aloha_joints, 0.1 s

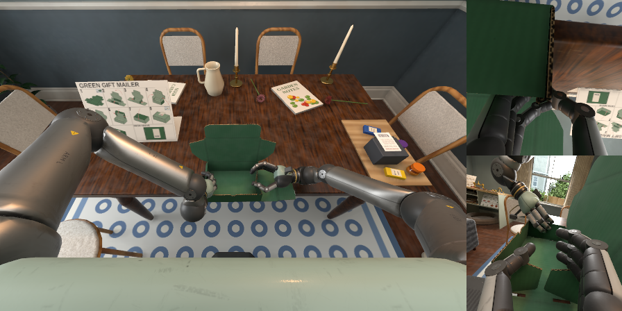R joints 39 44 -79 70 -23 64 101, 466 -89 849, -5 100 0, 96 5 26, 33, tips 0 -24 144, 23 28 146, 0 27 146, -23 28 146. L joints 78 20 -130 117 -58 -80 95, 476 119 826, 77 0 -64, 0 100 0, 6, tips 0 9 142, 23 -15 145, 0 -14 148, -23 9 138. Torso joints 778. Base. Head 0 55. Camera 125 -1 1497, 57 0 -82, 0 -100 0
[1.358, 0.358, -2.277, 2.045, -1.005, -1.391, 1.665, 0.04, 0.000, 0.009, 0.142, 0.023, -0.015, 0.145, 0.000, -0.014, 0.148, -0.023, 0.009, 0.138, 0.677, 0.759, -1.380, 1.227, -0.397, 1.117, 1.757, 0.26, 0.000, -0.024, 0.144, 0.023, 0.028, 0.146, 0.000, 0.027, 0.146, -0.023, 0.028, 0.146, 0.778, 0.000, 0.000, 0.000, 0.001, 0.960]

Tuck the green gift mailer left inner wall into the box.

[1.351, 0.365, -2.262, 2.044, -1.015, -1.393, 1.657, 0.05, 0.000, 0.009, 0.141, 0.023, -0.014, 0.145, 0.000, -0.013, 0.147, -0.023, 0.007, 0.138, 0.670, 0.748, -1.389, 1.201, -0.390, 1.133, 1.743, 0.30, 0.000, -0.029, 0.145, 0.023, 0.027, 0.146, 0.000, 0.027, 0.146, -0.023, 0.027, 0.146, 0.778, 0.000, 0.000, 0.001, 0.002, 0.959]
